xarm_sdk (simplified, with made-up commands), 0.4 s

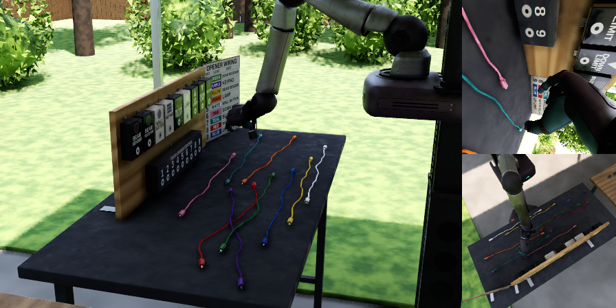R 581 -254 101, 0 -78 -63, 100 0 0, 41, tips 15 8 125, 15 85 126, 6 44 73, -10 40 65, -21 39 58. Base. Camera 82 1642 645, 26 -92 -31, -96 -27 0
arm.set_servo_cartesian([580.9, -254.4, 101.3, -179.7, 51.0, 90.2])
arm.set_gripper_position(364)
arm.move_thumb(15.4, 8.1, 125.4)
arm.move_index(15.5, 84.5, 126.3)
arm.move_middle(6.3, 43.8, 73.0)
arm.move_ring(-10.1, 40.1, 64.7)
arm.move_little(-21.5, 39.3, 58.5)
base.move(0.0, 0.0, 0.0)

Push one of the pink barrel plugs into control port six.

arm.set_servo_cartesian([610.1, -253.9, 50.7, -180.0, 51.0, 90.2])
arm.set_gripper_position(466)
arm.move_thumb(14.5, 0.5, 124.2)
arm.move_index(14.6, 93.1, 125.1)
arm.move_middle(6.3, 43.8, 73.8)
arm.move_ring(-10.1, 40.1, 65.9)
arm.move_little(-21.5, 39.4, 59.3)
base.move(-0.2, -0.1, 0.0)
